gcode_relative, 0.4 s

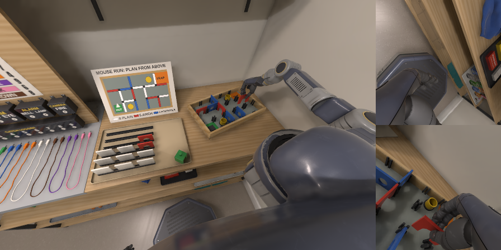R 483 -579 996, 0 0 -100, 100 5 0, 3, tips 15 38 125, 24 57 125, 6 54 126, -9 40 63, -21 39 57. L 98 250 686, 6 -99 -14, -40 -15 90, 96, tips 15 12 123, 21 -106 124, 4 -106 125, -13 -107 122, -28 -104 102. Base. Head -25 52. Camera 99 -33 1467, 55 -26 -79, -42 -91 0

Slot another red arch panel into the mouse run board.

T1 G91 G1 X-0.6 Y-0.5 Z-0.5 A0.0 B-0.3 C2.1 S0.0
